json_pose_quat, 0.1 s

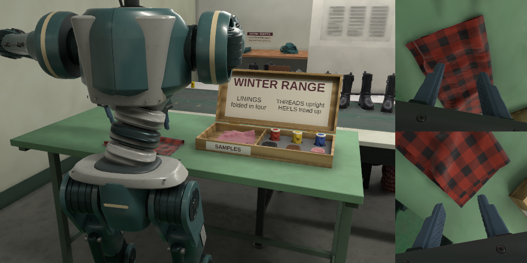R 307 28 96, 27 -6 -96, 74 -62 25, 45. L 407 230 97, 14 -21 -97, 76 -60 24, 46. Base. Camera -872 -355 493, 93 19 -31, 20 -98 0
{"right": {"position": [0.307, 0.028, 0.096], "rotation": [0.087, 0.894, 0.425, 0.112], "gripper": 0.045}, "left": {"position": [0.407, 0.230, 0.097], "rotation": [0.126, 0.895, 0.428, 0.016], "gripper": 0.046}, "base": [0.000, 0.000, 0.000]}

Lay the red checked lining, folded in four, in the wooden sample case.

{"right": {"position": [0.301, 0.045, 0.100], "rotation": [0.067, 0.949, 0.282, 0.123]}, "left": {"position": [0.428, 0.211, 0.100], "rotation": [0.111, 0.951, 0.286, -0.031]}}
